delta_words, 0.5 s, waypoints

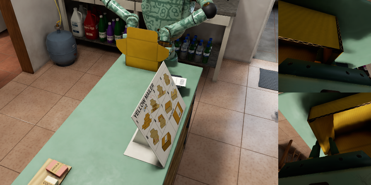R -49 879 1444, -7 93 -37, 94 -6 -33, 29. L 148 921 1368, -15 90 -41, 94 0 -34, 9. Base. Camera 950, 1 65 76, 100 -1 0

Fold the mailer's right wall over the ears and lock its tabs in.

R left 9 down 29 away 3 tipnear 2 tipleft 5 close 14 L left 1 down 1 tipnear 1 cw 1 close 9 B500500500
